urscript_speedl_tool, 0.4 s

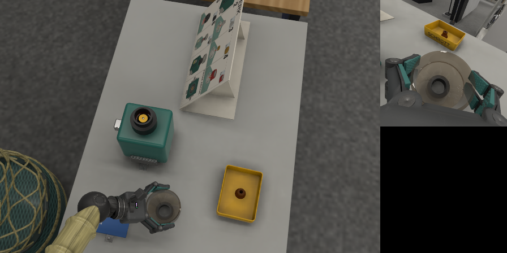R -66 1210 245, 81 57 12, 14 1 -99, 103. Camera 1275, 0 92 39, 100 0 0

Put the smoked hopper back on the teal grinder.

speedl(in_tool([0.078, 0.000, -0.056, 0.01, 0.00, -0.01]), a=5)
rq_move(39)
